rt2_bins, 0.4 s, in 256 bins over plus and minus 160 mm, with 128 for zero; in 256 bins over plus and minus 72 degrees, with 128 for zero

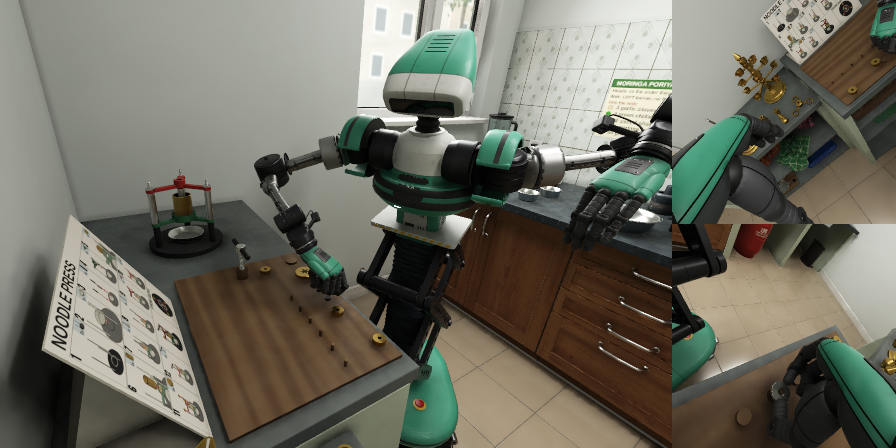R 398 -76 26, 0 0 -100, -18 98 0, 9, tips 18 29 107, 18 62 108, 6 44 69, -10 40 61, -21 39 56. L 322 412 321, 1 0 -100, -87 50 -1, 96, tips 15 12 123, 21 -106 124, 4 -106 125, -13 -107 122, -28 -104 102. Base. Camera 1003 339 539, -77 -51 -39, -57 82 5

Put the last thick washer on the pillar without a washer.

0 127 94 173 128 128 117 255 128 128 128 128 128 128 128 128 125 128 128 126 128 129 126 128 128 128 128 128 128 0 128 128 128 128 128 128 128 128 128 128 128 128 128 128 128 128 128 128
